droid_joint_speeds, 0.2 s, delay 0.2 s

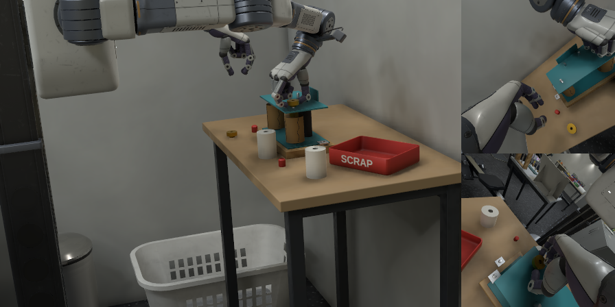R joints 89 1 -107 49 -64 110 27, 546 -49 116, 0 0 -100, -93 -36 0, 18, tips 17 24 107, 17 70 108, 6 43 74, -10 40 66, -21 39 59. L joints 108 56 -115 134 52 -70 87, 471 185 181, 0 0 -100, -100 1 0, 21, tips 14 -29 124, 23 -65 125, 6 -65 125, -10 -40 66, -22 -39 60. Torso joints 697. Base. Camera -4 -1795 540, 21 94 -28, 97 -24 -8

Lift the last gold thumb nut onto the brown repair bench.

[0.04, 0.61, 0.01, 0.65, 0.48, -1.12, 1.70, 0.81, 0.000, 0.000, 0.000, 0.000, 0.000, 0.000, 0.000, 0.000, 0.000, 0.000, 0.000, 0.000, 0.000, 0.000, 0.000, -0.01, 0.01, -0.01, 0.00, -0.01, 0.01, 0.00, 0.77, 0.000, 0.000, 0.000, 0.000, 0.000, 0.000, 0.000, 0.000, 0.000, 0.000, 0.000, 0.000, 0.000, 0.000, 0.000, 0.003, 0.000, 0.000, 0.00]
